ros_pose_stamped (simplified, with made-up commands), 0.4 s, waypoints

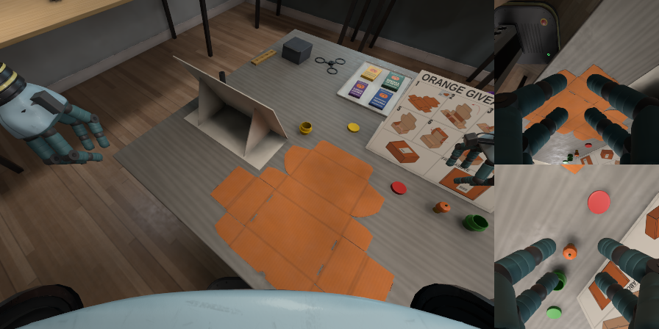R 396 -555 201, 0 1 -100, 99 -16 0, 36, tips 19 -26 131, 19 27 131, -19 26 131, -19 -26 131. L 363 299 339, -1 -26 -97, 100 0 -1, 17, tips 18 16 131, 19 -16 131, -19 -16 131, -19 16 131. Base. Head 0 57. Camera 122 -1 658, 54 0 -84, 0 -100 0
right_pose: {position: {x: 0.3957, y: -0.5551, z: 0.2007}, orientation: {x: -0.760, y: -0.650, z: -0.002, w: 0.005}}
right_gripper: {position: 0.0361}
right_thumb: {thumb_x: 0.0185, thumb_y: -0.0258, thumb_z: 0.1314}
right_index: {index_x: 0.0186, index_y: 0.0265, index_z: 0.1310}
right_middle: {middle_x: -0.0186, middle_y: 0.0259, middle_z: 0.1313}
right_ring: {ring_x: -0.0186, ring_y: -0.0261, ring_z: 0.1313}
left_pose: {position: {x: 0.3631, y: 0.2993, z: 0.3387}, orientation: {x: 0.702, y: 0.701, z: -0.094, w: 0.090}}
left_gripper: {position: 0.0166}
left_thumb: {thumb_x: 0.0184, thumb_y: 0.0165, thumb_z: 0.1308}
left_index: {index_x: 0.0186, index_y: -0.0163, index_z: 0.1306}
left_middle: {middle_x: -0.0186, middle_y: -0.0160, middle_z: 0.1314}
left_ring: {ring_x: -0.0186, ring_y: 0.0156, ring_z: 0.1314}
base: {forward: 0.0000, left: 0.0000, turn_left: 0.000}
head: {pan: -0.001, tilt: 0.994}

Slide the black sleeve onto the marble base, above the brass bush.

right_pose: {position: {x: 0.3668, y: -0.6252, z: 0.0712}, orientation: {x: -0.760, y: -0.650, z: -0.003, w: 0.000}}
right_gripper: {position: 0.0364}
right_thumb: {thumb_x: 0.0185, thumb_y: -0.0257, thumb_z: 0.1314}
right_middle: {middle_x: -0.0186, middle_y: 0.0262, middle_z: 0.1312}
right_ring: {ring_x: -0.0186, ring_y: -0.0263, ring_z: 0.1313}
left_pose: {position: {x: 0.3633, y: 0.2990, z: 0.3386}, orientation: {x: 0.702, y: 0.701, z: -0.095, w: 0.090}}
left_gripper: {position: 0.0167}
left_thumb: {thumb_x: 0.0184, thumb_y: 0.0173, thumb_z: 0.1308}
base: {forward: -0.0001, left: -0.0002, turn_left: 0.000}
head: {pan: -0.003, tilt: 0.994}
